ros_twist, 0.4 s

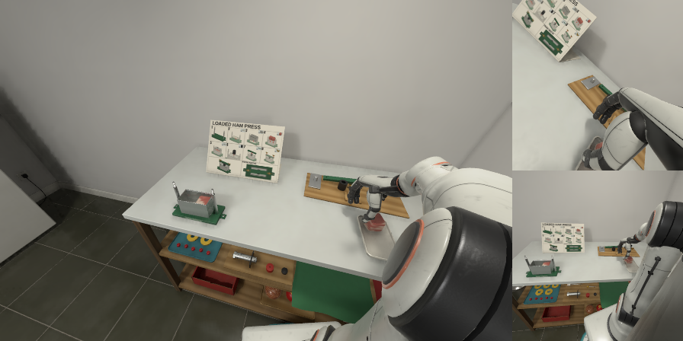R 477 -267 105, 1 2 -100, 100 -5 0, 71, tips 21 20 177, 34 113 178, 9 113 178, -14 57 94, -31 55 84. Base. Camera 28 152 625, 81 -4 -59, -5 -100 0

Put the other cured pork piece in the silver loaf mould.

twist: {linear: {x: -0.026, y: -0.166, z: -0.014}, angular: {x: -0.02, y: -0.01, z: 0.06}}
gripper: {position: 0.072}
thumb: {thumb_x: 0.000, thumb_y: 0.000, thumb_z: 0.000}
index: {index_x: 0.000, index_y: 0.000, index_z: 0.000}
middle: {middle_x: 0.000, middle_y: 0.000, middle_z: 0.000}
ring: {ring_x: 0.000, ring_y: 0.000, ring_z: 0.000}
little: {little_x: 0.000, little_y: 0.000, little_z: 0.000}
cmd_vel: {linear: {x: 0.000, y: 0.000}, angular: {z: 0.000}}
